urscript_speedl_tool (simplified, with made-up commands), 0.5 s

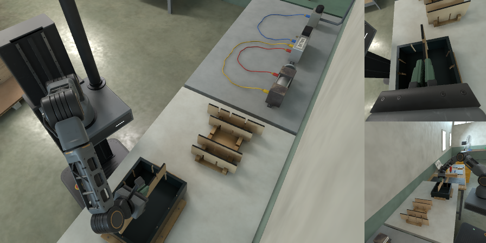R -131 908 363, 42 58 70, 86 1 -51, 5. Base. Camera 1933, 0 81 59, 100 0 0

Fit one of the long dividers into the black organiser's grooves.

speedl(in_tool([-0.037, 0.004, 0.024, 0.02, -0.02, -0.04]), a=5)
rq_move(254)
set_base([0.000, 0.000, 0.000])
